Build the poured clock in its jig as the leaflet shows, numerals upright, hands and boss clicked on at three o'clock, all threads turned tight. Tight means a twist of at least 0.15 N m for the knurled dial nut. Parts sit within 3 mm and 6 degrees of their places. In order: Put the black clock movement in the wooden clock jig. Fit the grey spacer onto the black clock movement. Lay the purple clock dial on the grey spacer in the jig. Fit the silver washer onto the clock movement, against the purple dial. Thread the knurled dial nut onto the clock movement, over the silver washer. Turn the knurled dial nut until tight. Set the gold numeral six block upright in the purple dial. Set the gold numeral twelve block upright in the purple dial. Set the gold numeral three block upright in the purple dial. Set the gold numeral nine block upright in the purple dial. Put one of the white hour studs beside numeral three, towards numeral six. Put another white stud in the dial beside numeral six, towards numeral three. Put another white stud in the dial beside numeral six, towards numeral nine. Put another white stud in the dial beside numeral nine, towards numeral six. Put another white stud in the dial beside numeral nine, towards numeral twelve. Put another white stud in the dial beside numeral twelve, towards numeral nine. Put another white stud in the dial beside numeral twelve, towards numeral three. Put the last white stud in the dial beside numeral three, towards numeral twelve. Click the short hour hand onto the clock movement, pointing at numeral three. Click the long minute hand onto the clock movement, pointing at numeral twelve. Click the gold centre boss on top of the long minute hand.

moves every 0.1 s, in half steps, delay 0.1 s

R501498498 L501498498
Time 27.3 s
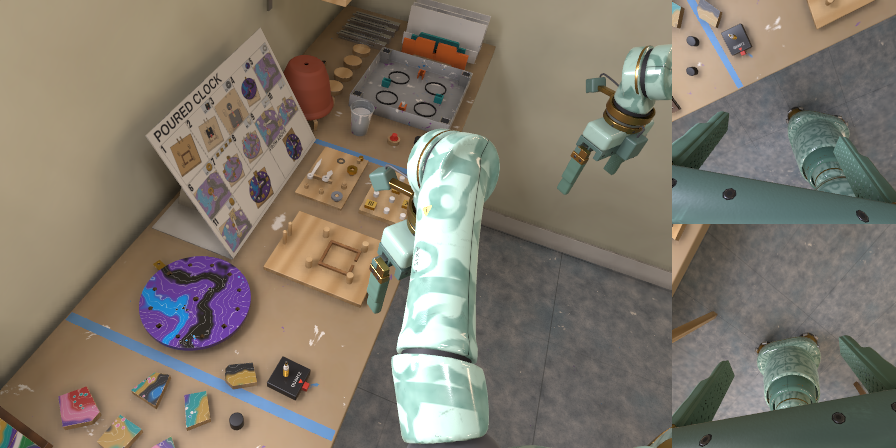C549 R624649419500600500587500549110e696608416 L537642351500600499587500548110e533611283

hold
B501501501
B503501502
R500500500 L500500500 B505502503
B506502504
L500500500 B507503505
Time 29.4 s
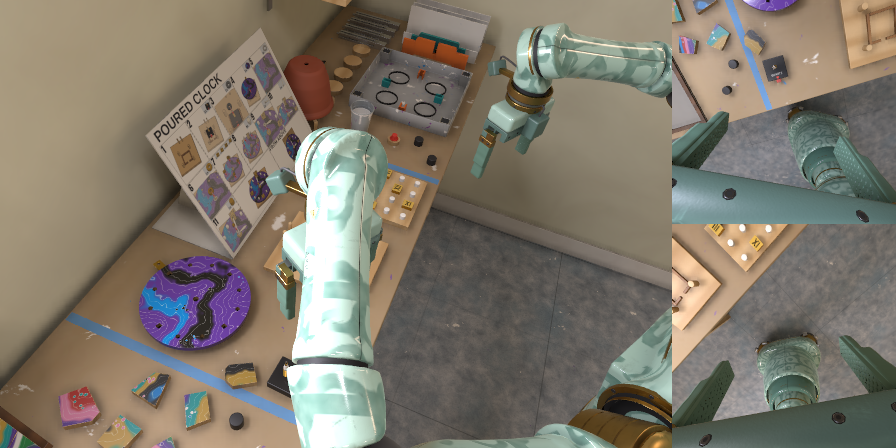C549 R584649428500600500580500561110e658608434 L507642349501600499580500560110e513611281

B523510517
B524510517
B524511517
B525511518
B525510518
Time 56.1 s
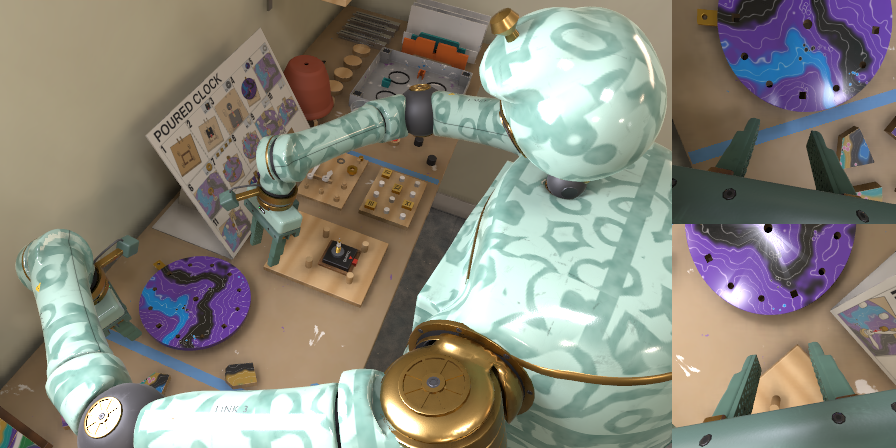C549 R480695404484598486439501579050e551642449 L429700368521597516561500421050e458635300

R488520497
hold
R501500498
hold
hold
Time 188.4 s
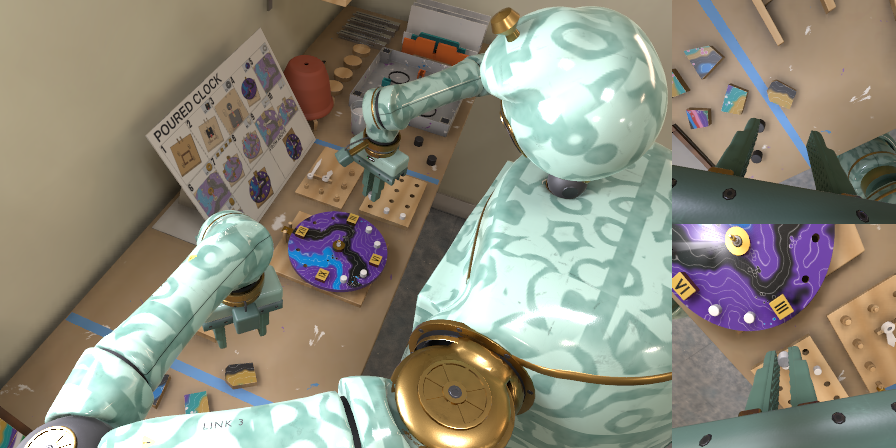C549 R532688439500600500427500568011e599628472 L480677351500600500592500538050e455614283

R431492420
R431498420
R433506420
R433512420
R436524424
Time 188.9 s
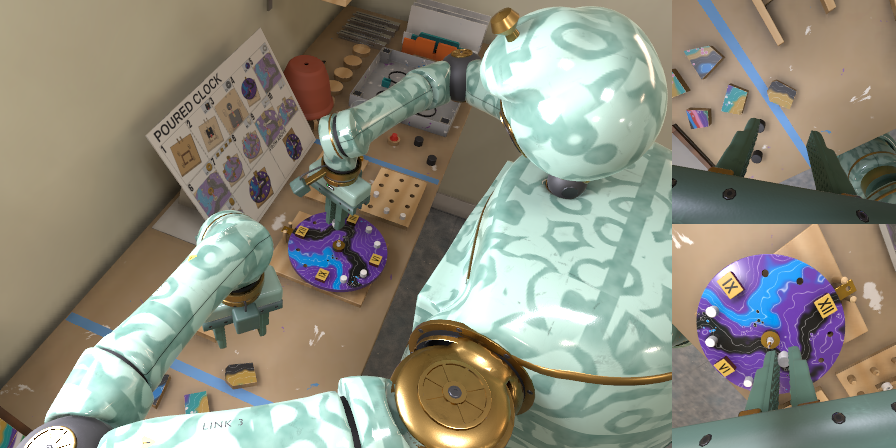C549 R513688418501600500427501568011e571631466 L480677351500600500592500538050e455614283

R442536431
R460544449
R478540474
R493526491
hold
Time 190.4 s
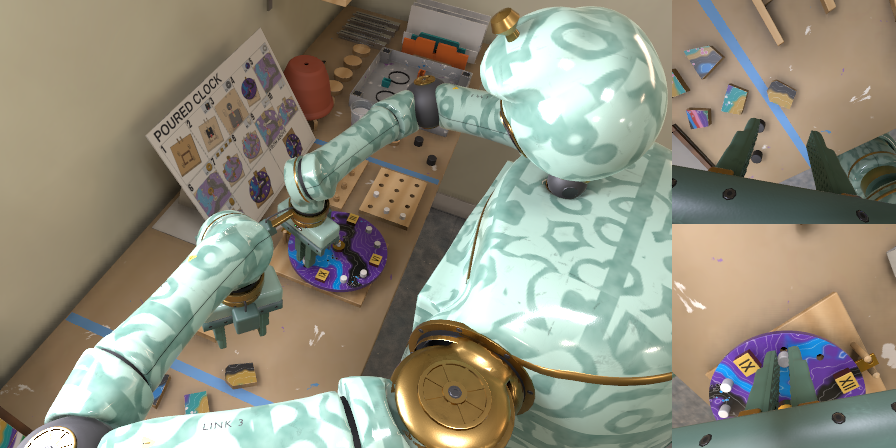C549 R502698404500600500427500568011e555638454 L480677351500600500592500538050e455614283

R500510500
R500510500
R500498500
R502496501
hold
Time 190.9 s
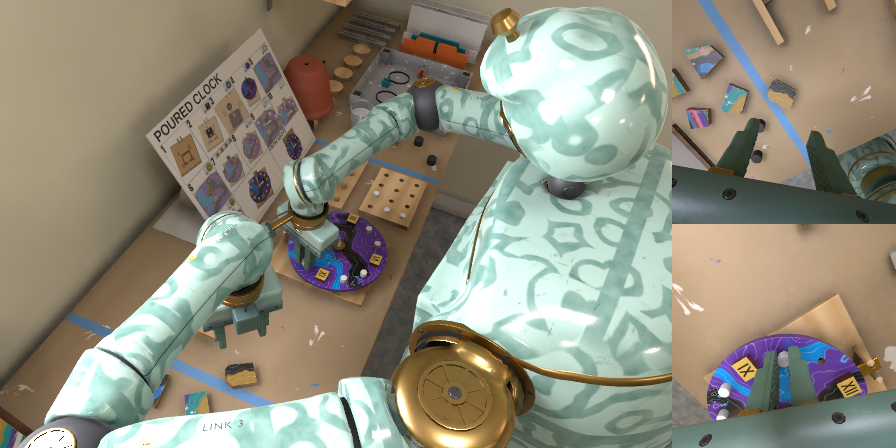C549 R502699404500600500427500568011e555639454 L480677351500600500592500538050e455614283

hold
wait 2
R500500500
hold
R499500497
hold
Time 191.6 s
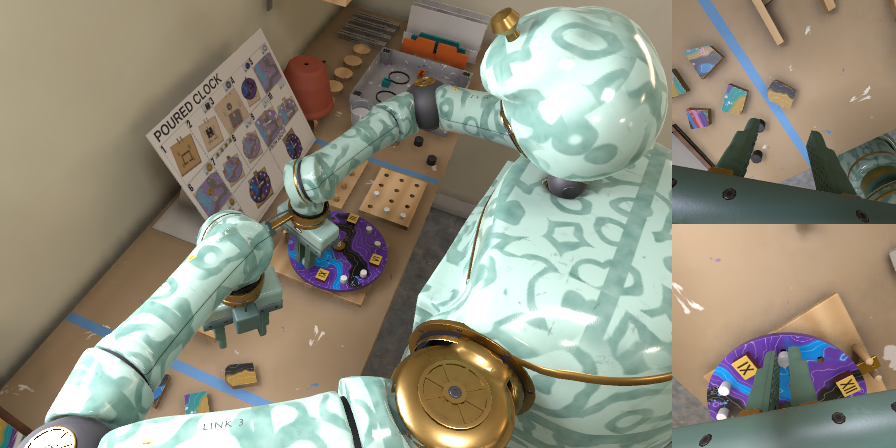C549 R502699404500600500427500568011e555639454 L480677351500600500592500538050e455614283

R503500499
hold
hold
R502502501
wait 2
R503500503
hold
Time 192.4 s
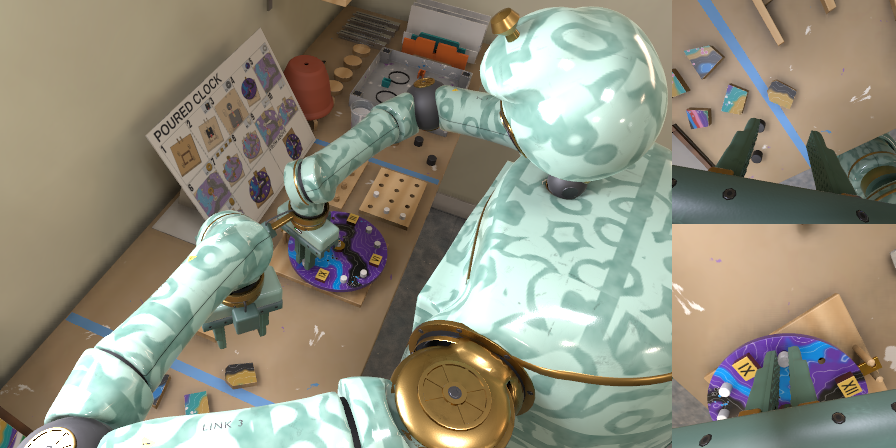C549 R502699404500600500427500568011e555639454 L480677351500600500592500538050e455614283

hold
R501502503
hold
R499500502
R499500502502500501500
hold
R500500500
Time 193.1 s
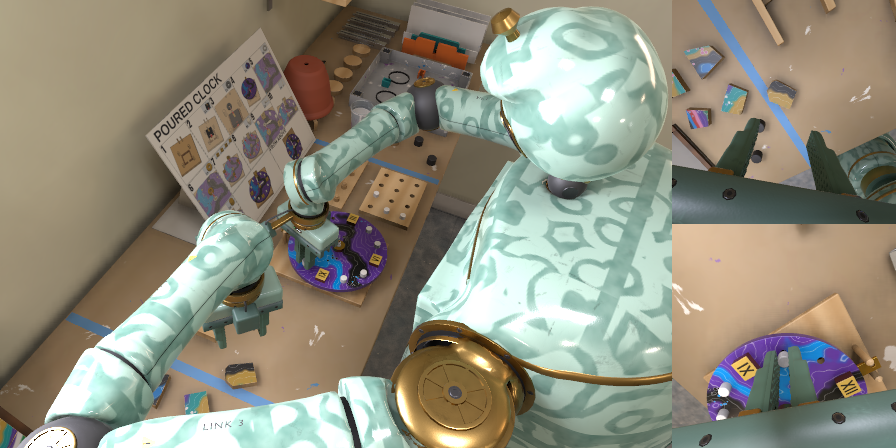C549 R502699404500600500427500568011e555639454 L480677351500600500592500538050e455614283

hold
hold
hold
R502500501
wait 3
R502504501
R502508501
R500500500
R502494501
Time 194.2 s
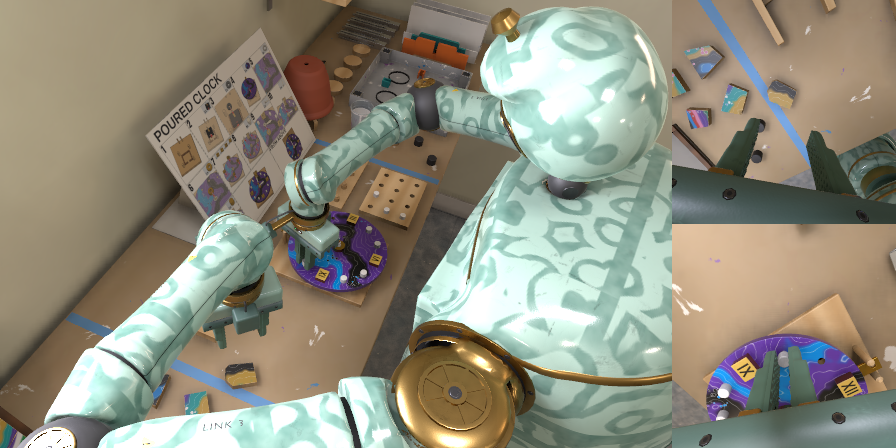C549 R502700404500600500427500568011e555640454 L480677351500600500592500538050e455614283

hold
hold
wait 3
R501500503
R503500503
R502500505
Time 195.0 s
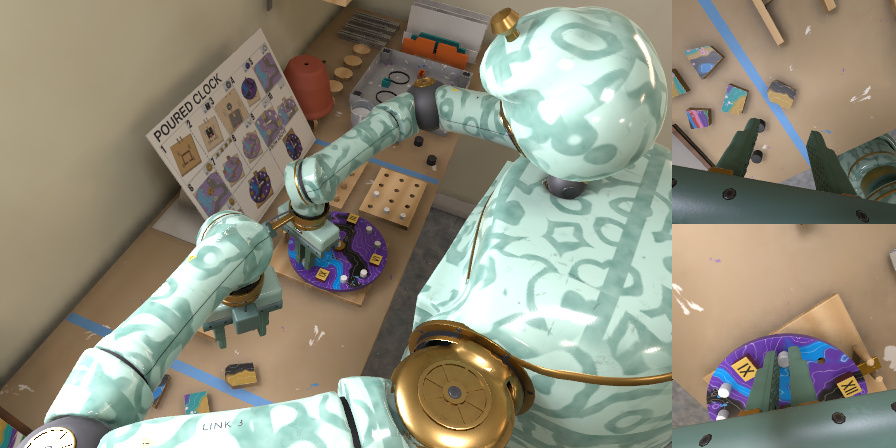C549 R502699404500600500427500568011e555639454 L480677351500600500592500538050e455614283

R500502504
hold
R498502504
R497500501
hold
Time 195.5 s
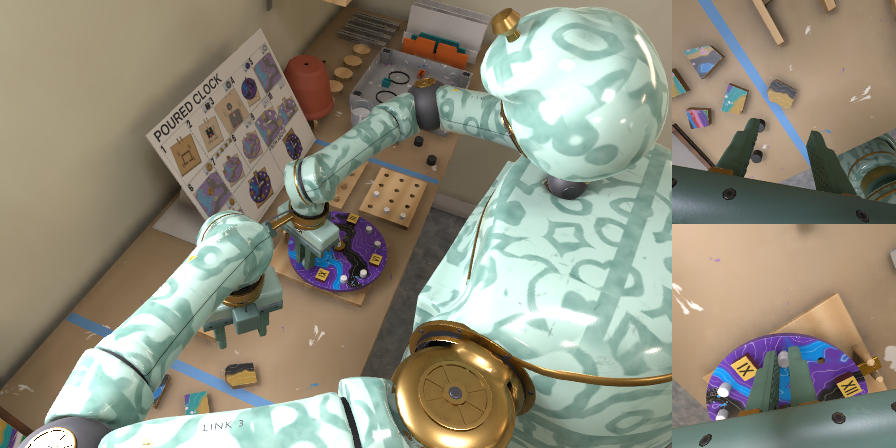C549 R502700404500600500427500568011e555639454 L480677351500600500592500538050e455614283

R498500499
hold
R501500498
hold
R503500497
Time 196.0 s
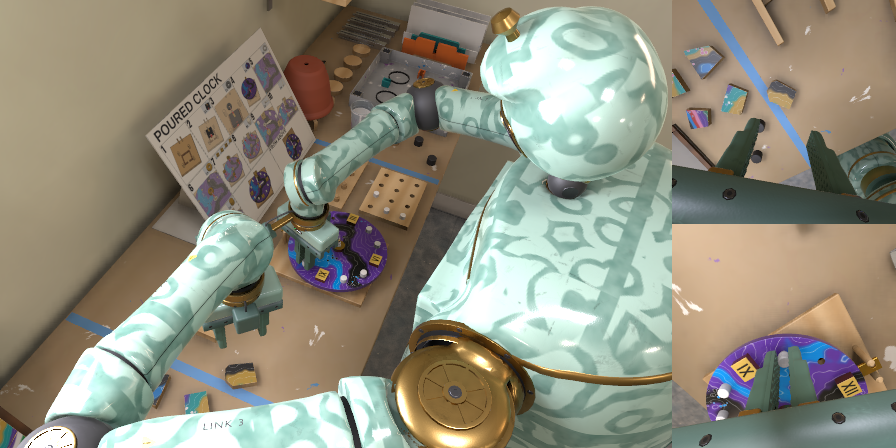C549 R502700404500600500427500568011e555639454 L480677351500600500592500538050e455614283

hold
R504500500
R504500502
R503500503
hold
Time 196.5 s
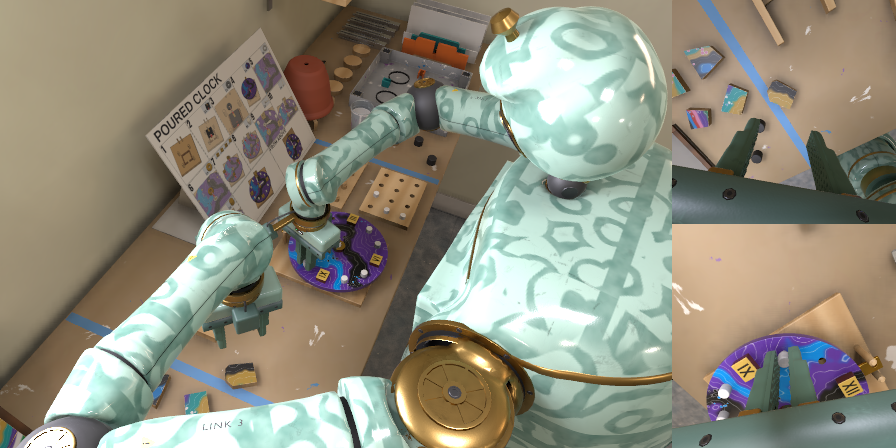C549 R502700404500600500427500568011e555640454 L480677351500600500592500538050e455614283

R503500503
R500500504
R500502504
R499502502
hold
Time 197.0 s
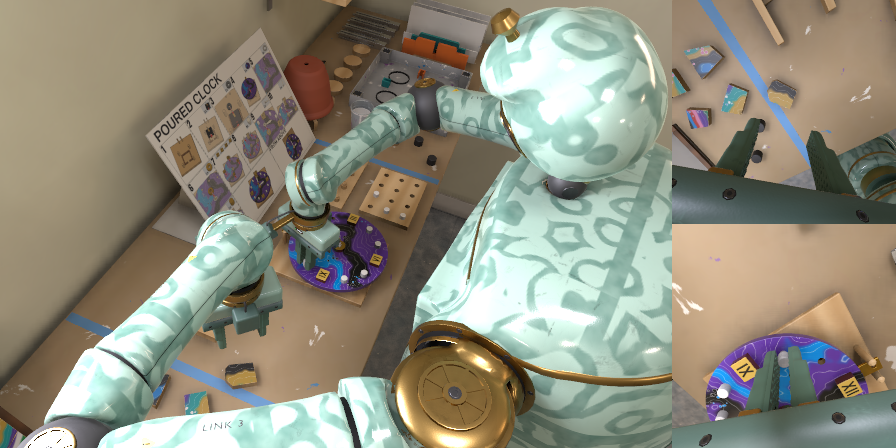C549 R502700404500600500427500568011e555640454 L480677351500600500592500538050e455614283

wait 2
R499502502
R499506502
R501506503
R501504503
hold
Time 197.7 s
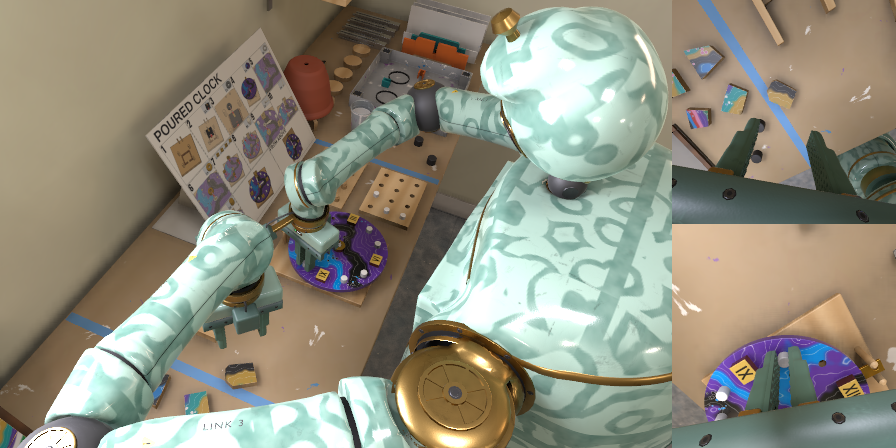C549 R502701404500600500427500568011e555640454 L480677351500600500592500538050e455614283

hold
R500500500500500500500
hold
hold
hold
R500500500500500500510
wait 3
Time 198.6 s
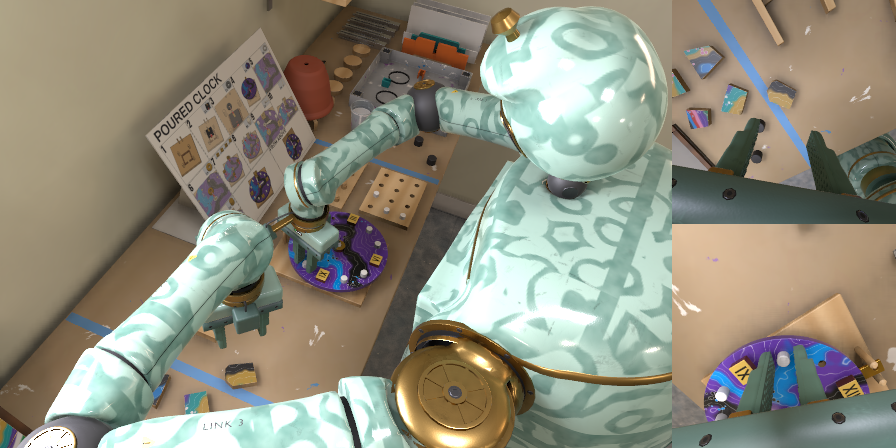C549 R502701404500600500427500568021e555640454 L480677351500600500592500538050e455614283

R502498501
R502488501
R503474503
R516462524
R533456551
R547464574
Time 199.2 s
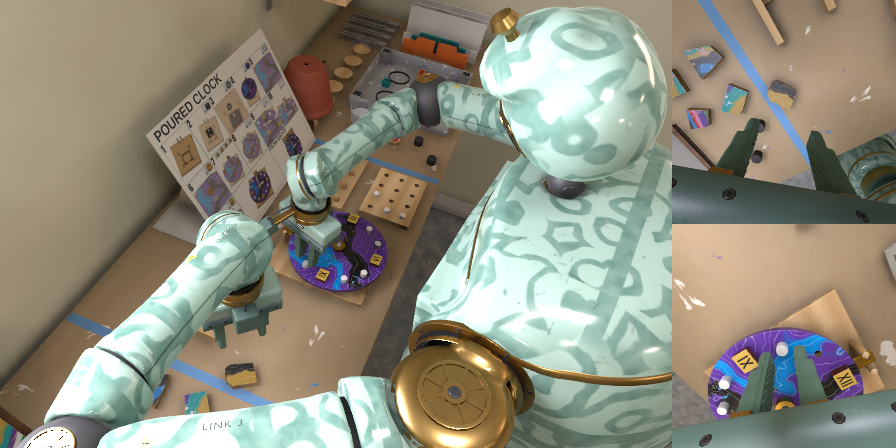C549 R503696406500600500427500568021e557637456 L480677351500600500592500538050e455614283

R557476586501500498500
R561484592
R561492592
R563500593
R561506592
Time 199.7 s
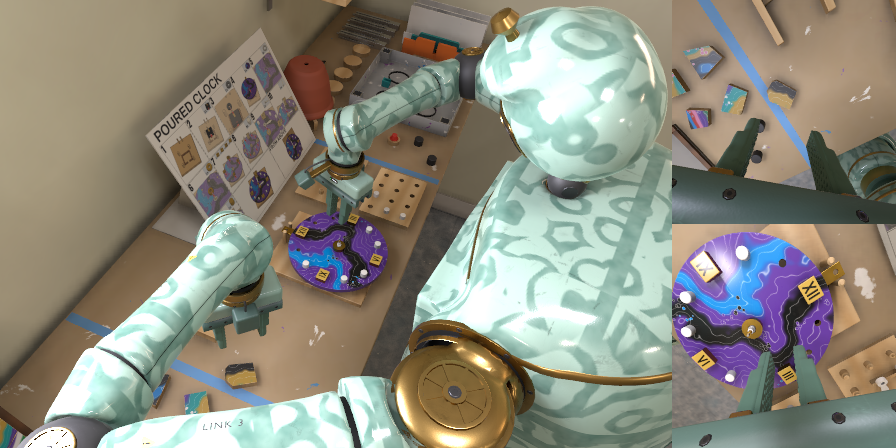C549 R518690429500600500427500568021e579630469 L480677351500600500592500538050e455614283

R563512593
R561518592
R560530590
R553540580
R539546557
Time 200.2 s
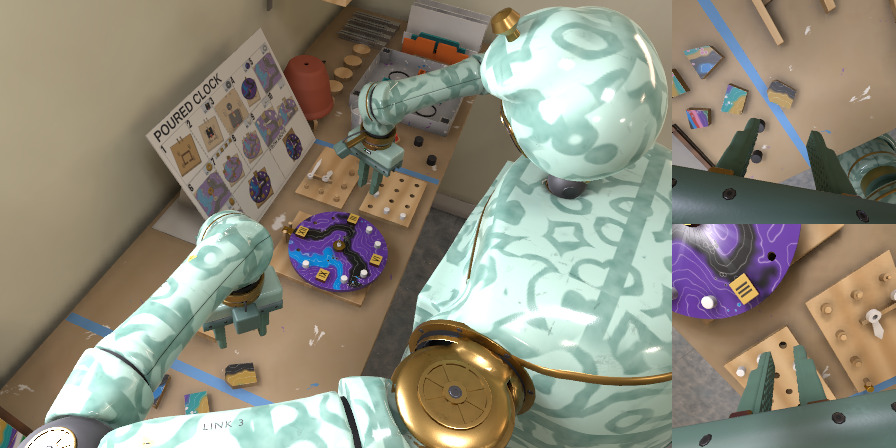C549 R535694454500600500427500568021e604627472 L480677351500600500592500538050e455614283

R522546531
R510530513
R503510503
hold
hold
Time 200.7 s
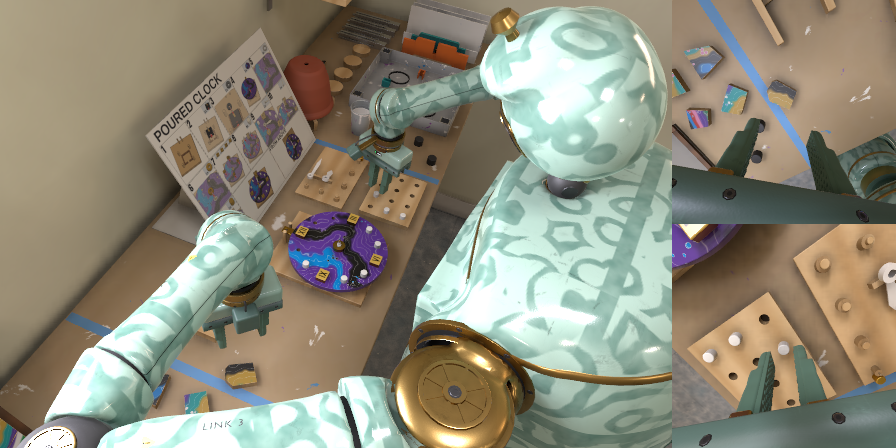C549 R541704463500600500427500568021e610629471 L480677351500600500592500538050e455614283

hold
hold
R499498497
R497498497
hold
R500500500
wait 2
R502510501
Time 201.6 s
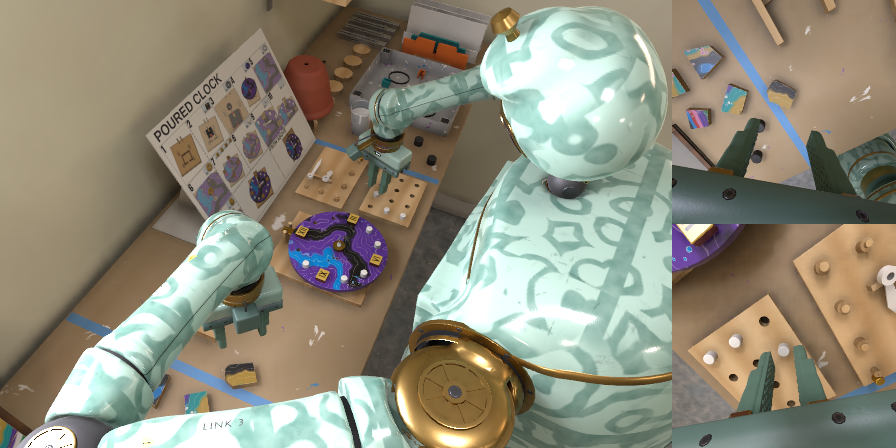C549 R540704462500600500427500568021e610629471 L480677351500600500592500538050e455614283

R502520501
R502524501
R503522499
R503512499
hold
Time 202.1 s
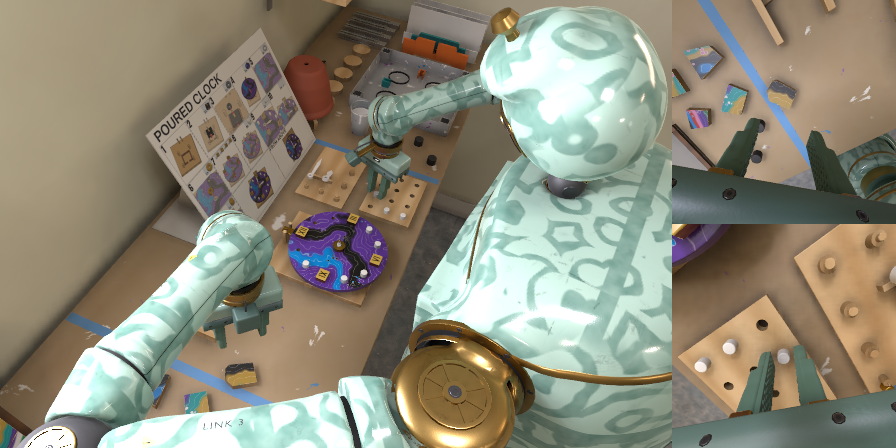C549 R540708463500600500427500568021e609631471 L480677351500600500592500538050e455614283

R500500500
R500500500501502498486
hold
R500498500500500500500
hold
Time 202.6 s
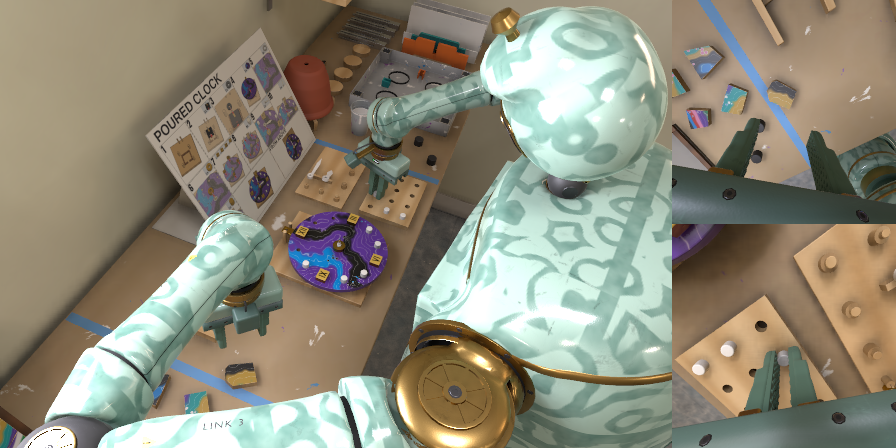C549 R540709463501600500427500569011e609631471 L480677351500600500592500538050e455614283

R501498498500500500496
R501488498
R499472497
R486456486
R473444467
R455448447500500500500
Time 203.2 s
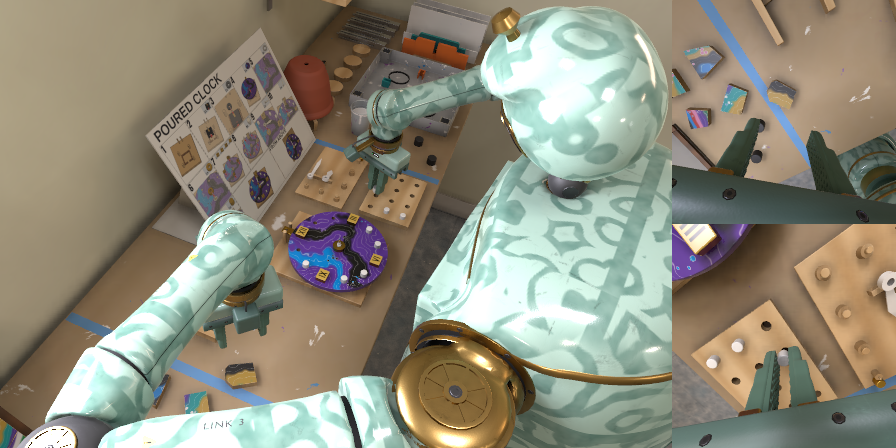C549 R538702460501600500427500569011e608629471 L480677351500600500592500538050e455614283

R441460432
R435472426
R434480423
R433486420
R434492423
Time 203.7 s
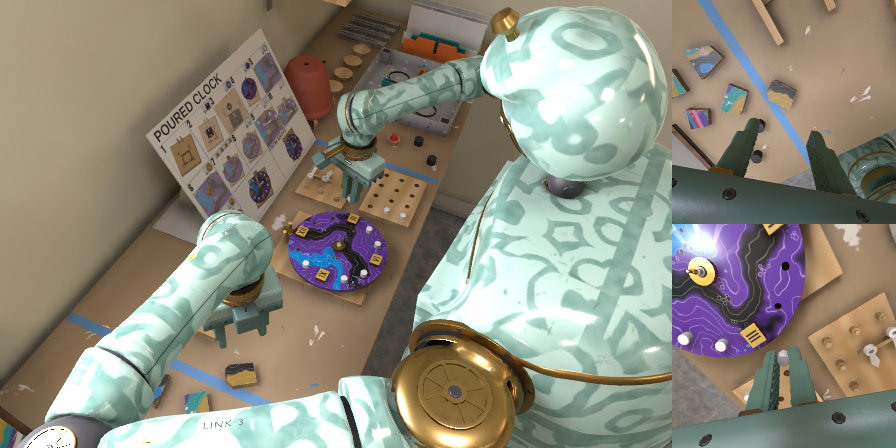C549 R522693442501600500427500569011e590631471 L480677351500600500592500538050e455614283

R433496420
R433500420499500502500
R434506423
R438514425
R452522443
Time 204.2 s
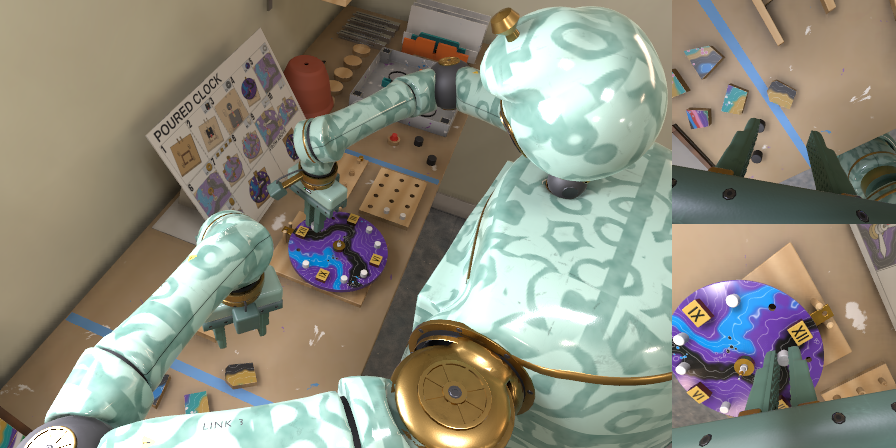C549 R504694421501600500427501569011e565633463 L480677351500600500592500538050e455614283

R471526464
R489518485
hold
hold
hold
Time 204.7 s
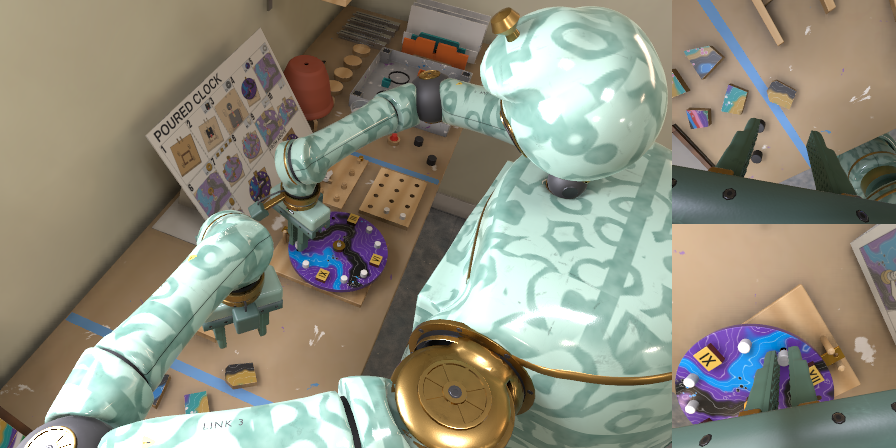C549 R498698414500600500427500569011e557637456 L480677351500600500592500538050e455614283

hold
R502500501
hold
R502500501
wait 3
R502502501
R502508501
R501510498
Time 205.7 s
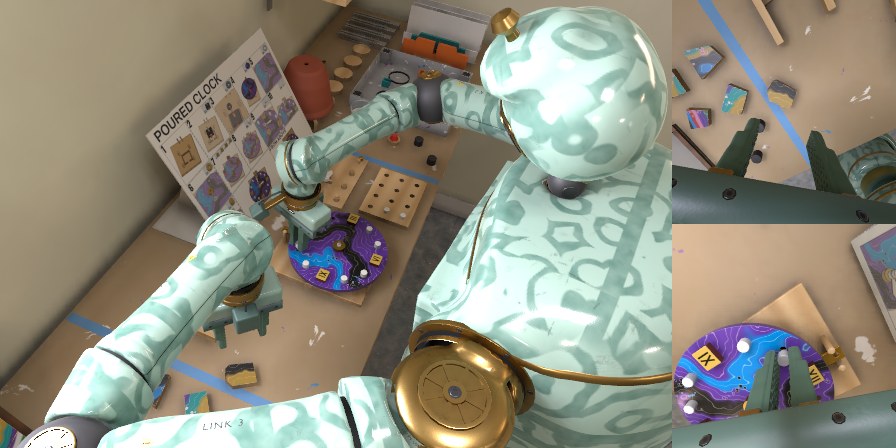C549 R498698414500600500427500569011e557637456 L480677351500600500592500538050e455614283

R501510498
R500500500
R502498501
hold
hold
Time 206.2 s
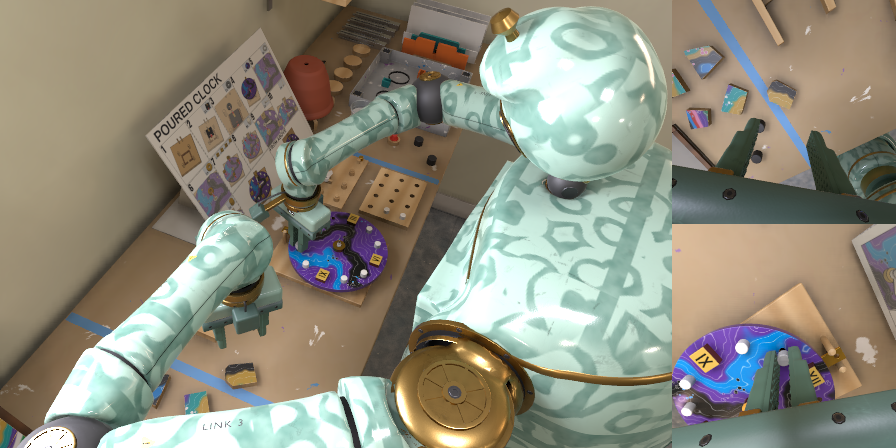C549 R498699414500600500427500569011e557637456 L480677351500600500592500538050e455614283

hold
hold
R501500498
R499500497
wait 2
R501500498
R503500499
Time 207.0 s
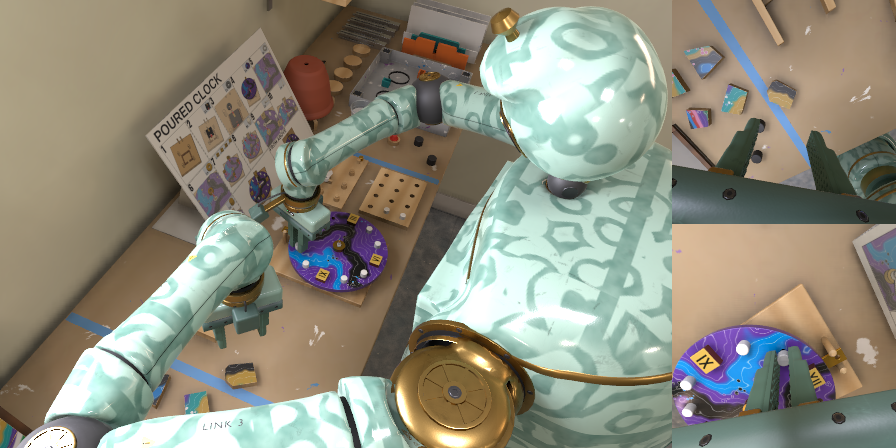C549 R498699414501600500427500569011e557638456 L480677351500600500592500538050e455614283

hold
hold
R504500502
hold
hold
R501502503
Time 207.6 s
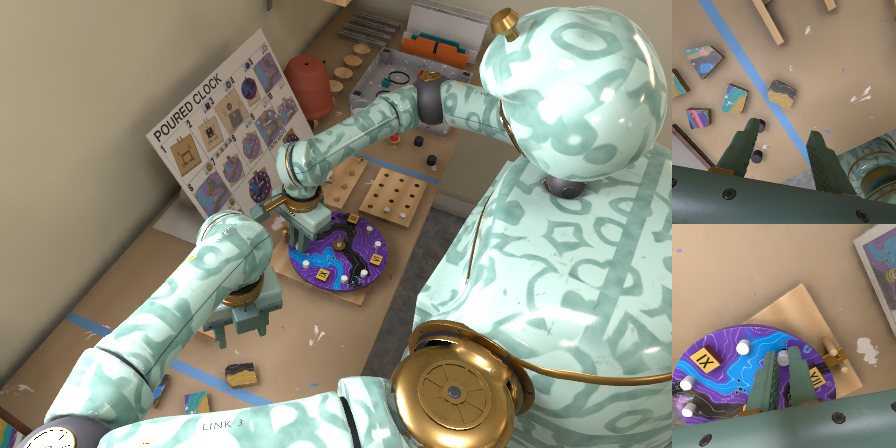C549 R498699414500600500427500569011e557638456 L480677351500600500592500538050e455614283

hold
hold
R499500502
hold
hold
R499500502
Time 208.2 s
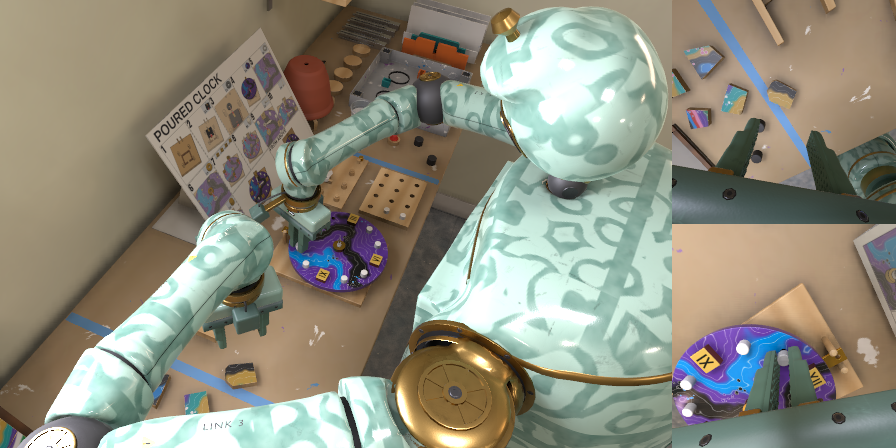C549 R498699414501600500427501569011e557638456 L480677351500600500592500538050e455614283

hold
R500500500
hold
hold
R502500501
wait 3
R502504501
R502508501
R500500500
R502496501
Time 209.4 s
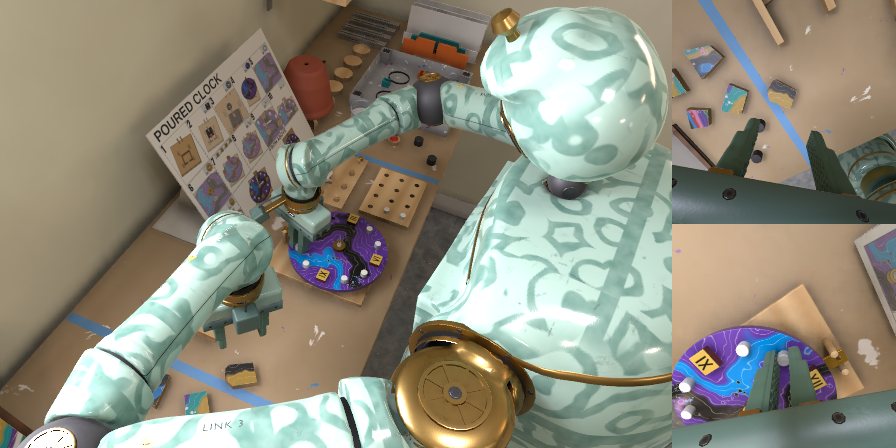C549 R498700414500600500427500569011e557638456 L480677351500600500592500538050e455614283

hold
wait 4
R501500503
R501504503
R501508503
R501510503
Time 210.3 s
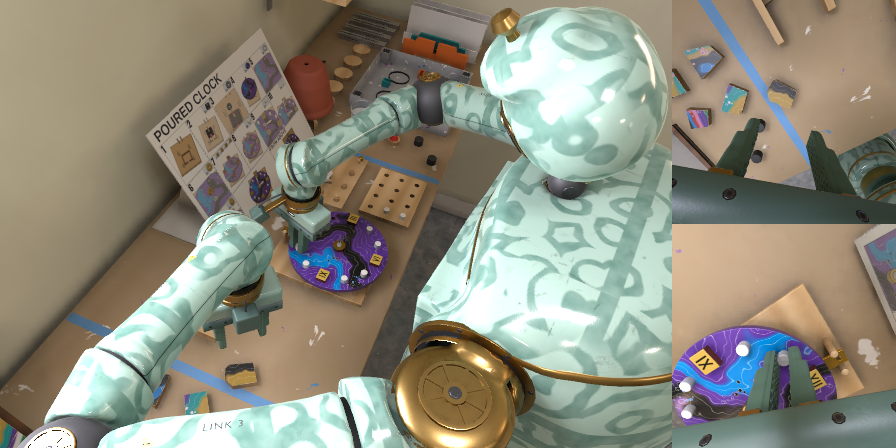C549 R498700414500600500427501569011e557638456 L480677351500600500592500538050e455614283

hold
R502502501
R500500500500500500500
R502500501
hold
hold
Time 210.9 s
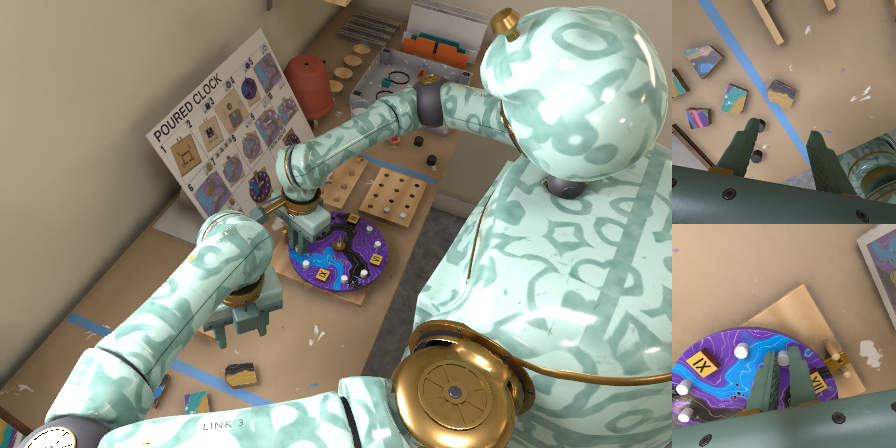C549 R498701414500600499427501569011e557639456 L480677351500600500592500538050e455614283

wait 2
R502500501503500499510
hold
R500498500
hold
R500496500
R500486500
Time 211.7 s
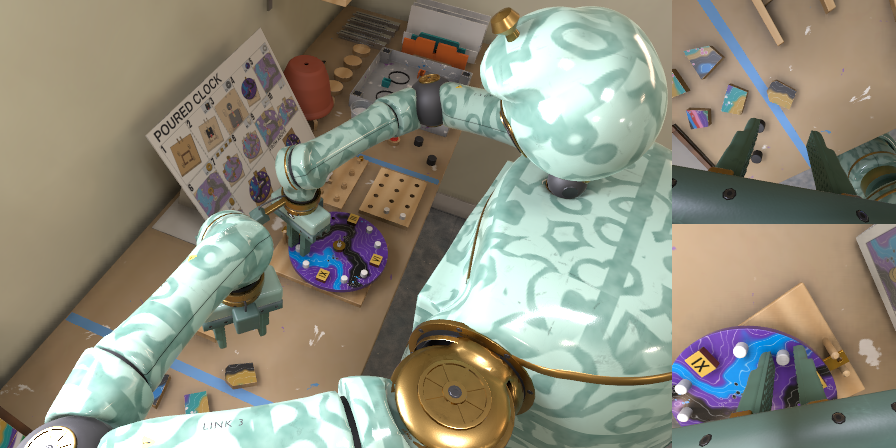C549 R498701414501600500427500569021e557639456 L480677351500600500592500538050e455614283

R506472502
R527460513
R551456530
R571466542
R585478550
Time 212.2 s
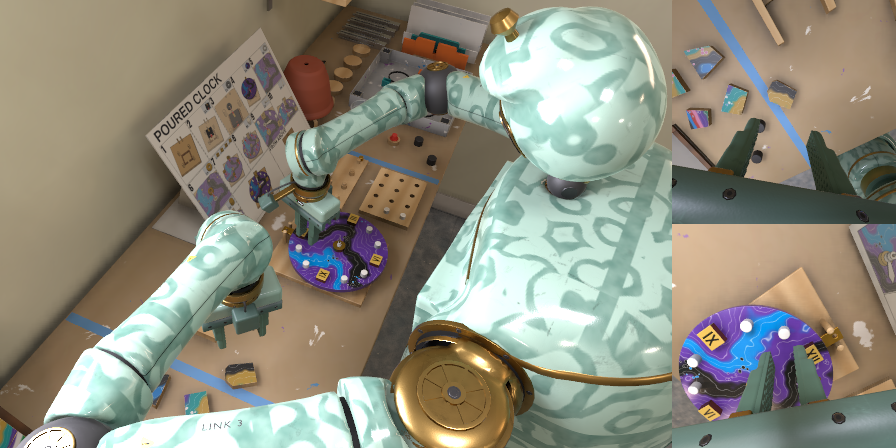C549 R504693417500600501427500568021e562633461 L480677351500600500592500538050e455614283

R591488553
R593494553
R593500553
R593506553
R593514553
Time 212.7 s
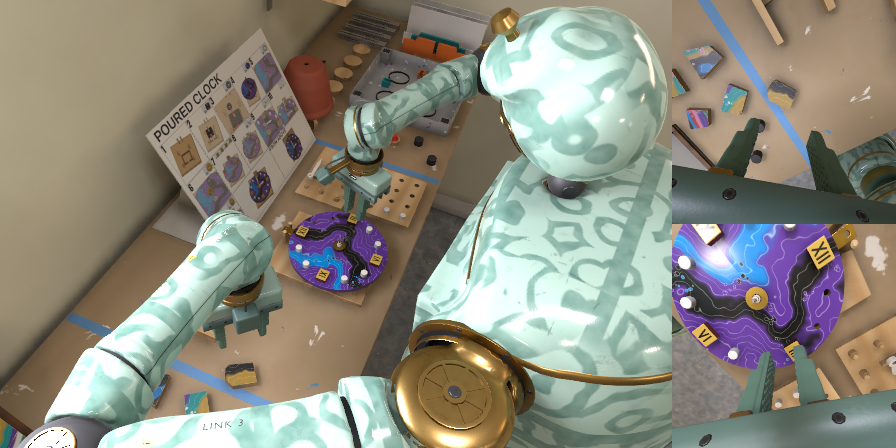C549 R528690431500600501427499568021e588629471 L480677351500600500592500538050e455614283

R589520552
R586532549
R579542545
R552546530
R528542516502498501500
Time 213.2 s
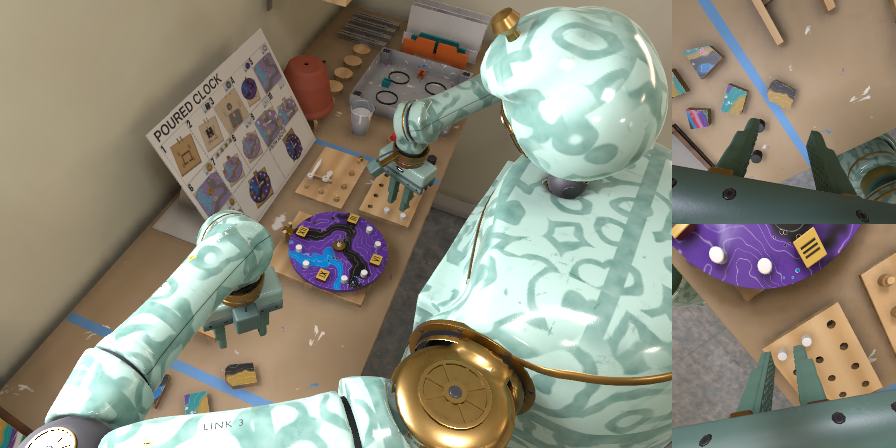C549 R551698445500600500427500569021e616625471 L480677351500600500592500538050e455614283

R510526506
hold
R501500498
hold
hold
hold
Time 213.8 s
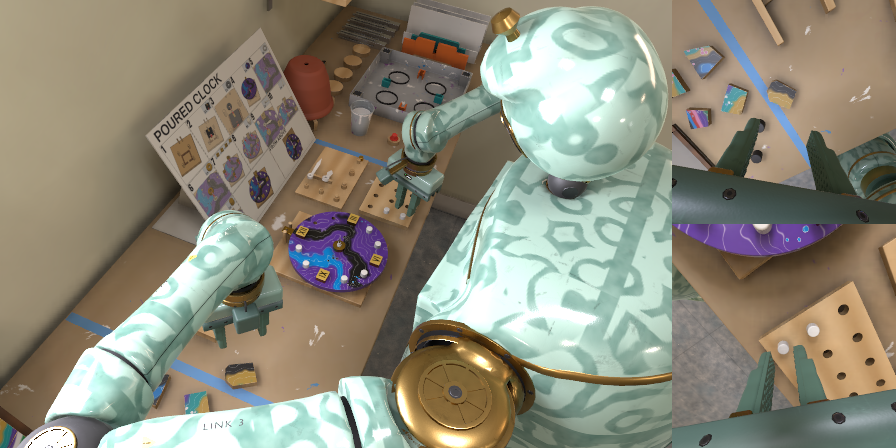C549 R554704447500600501427499568021e619625470 L480677351500600500592500538050e455614283

hold
R498498499
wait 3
R501512498498502499500
R501524498
R503524499
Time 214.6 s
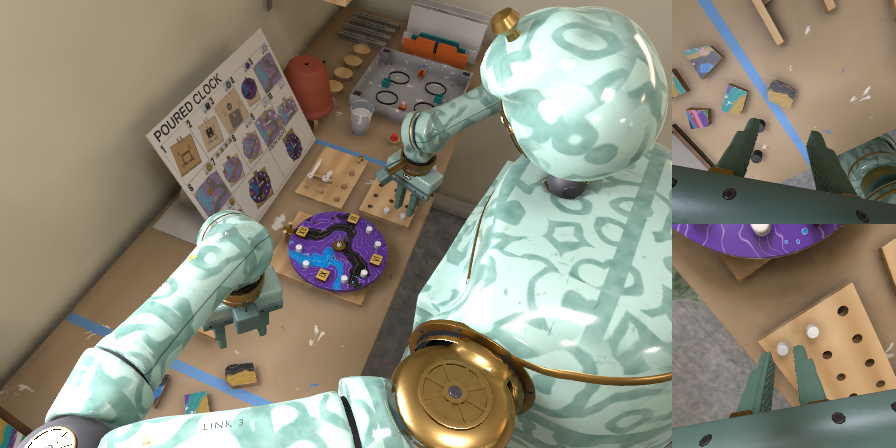C549 R554705447500600500427500568021e619626470 L480677351500600500592500538050e455614283

R503520499
R500512500
hold
hold
R501498498500500500486
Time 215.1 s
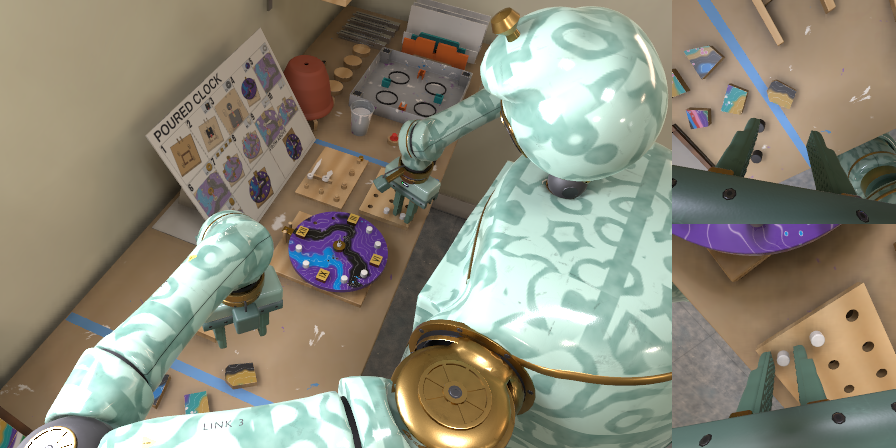C549 R554709447500600500427500569021e618628470 L480677351500600500592500538050e455614283

hold
hold
hold
R502498501
R500486500500500500496
R496470498
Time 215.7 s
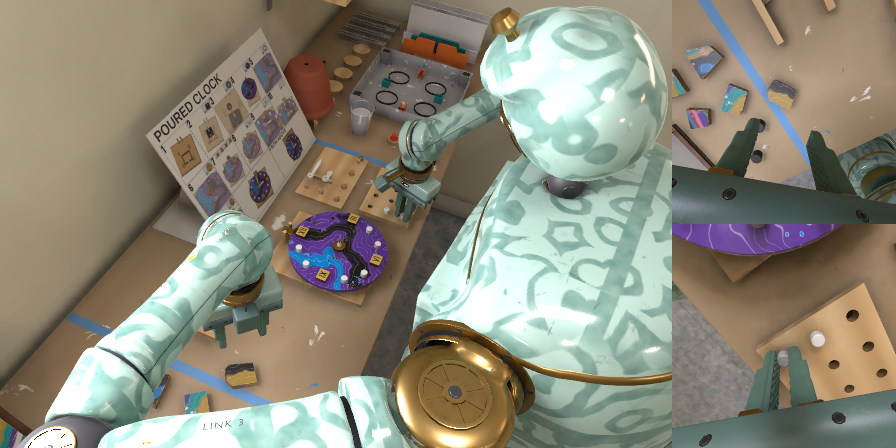C549 R554709447500600500427500569011e618628470 L480677351500600500592500538050e455614283

R481454494
R462444488
R437448480
R419462475
R409474473
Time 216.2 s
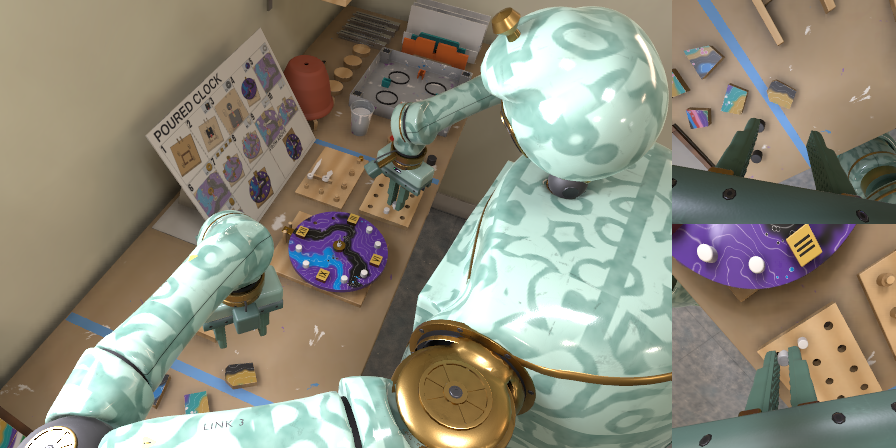C549 R546697444500600500427500569011e611627471 L480677351500600500592500538050e455614283

R406482472
R406490470
R405496469
R407504473
R412514472
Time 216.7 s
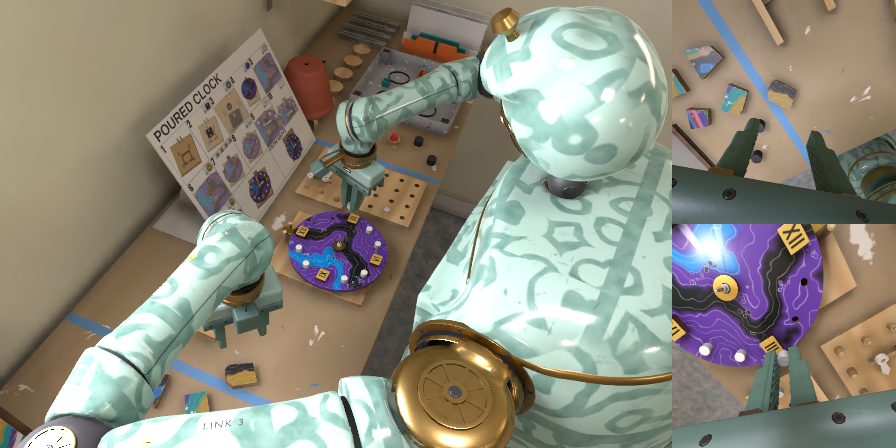C549 R521693437501600500427501568011e584631470 L480677351500600500592500538050e455614283

R435522480
R463526489
R486518496
hold
hold
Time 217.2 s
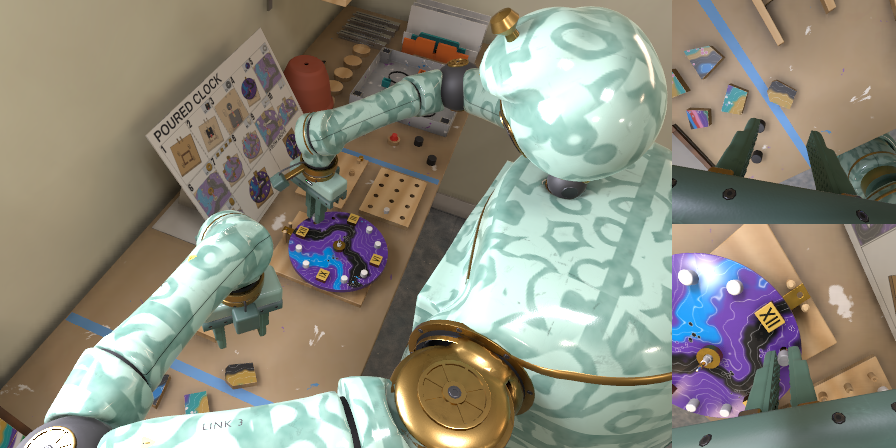C549 R506698432501600500427501569011e570635464 L480677351500600500592500538050e455614283

hold
hold
hold
R504500502
hold
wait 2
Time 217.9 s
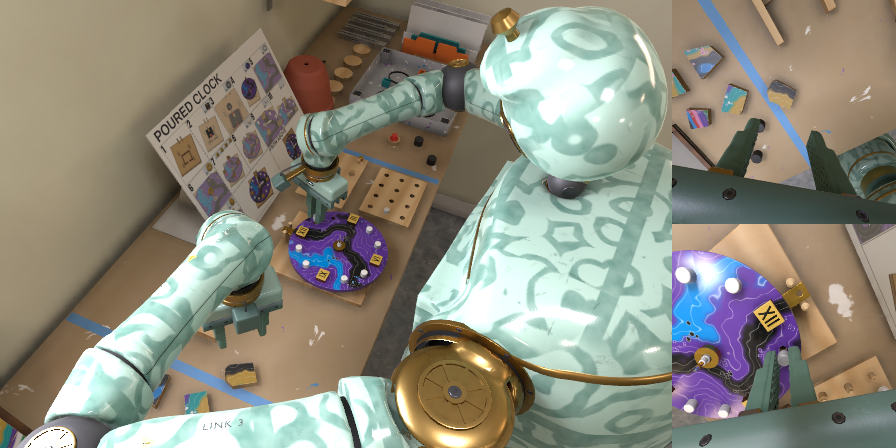C549 R506698433501600500427500569011e571635465 L480677351500600500592500538050e455614283

R501502498
R499506497
R499508497
R501508498
R502508501
R500510500
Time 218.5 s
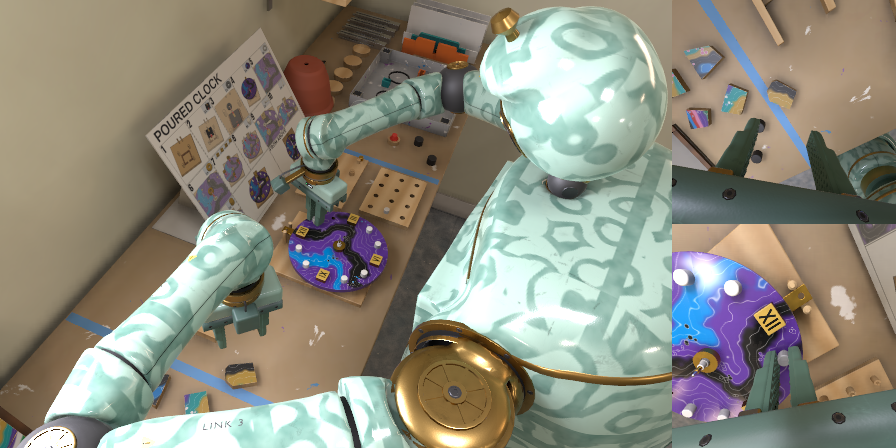C549 R506700432501600500427500568011e570636464 L480677351500600500592500538050e455614283

R500508500
hold
R502500501
hold
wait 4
R503500499500500500510
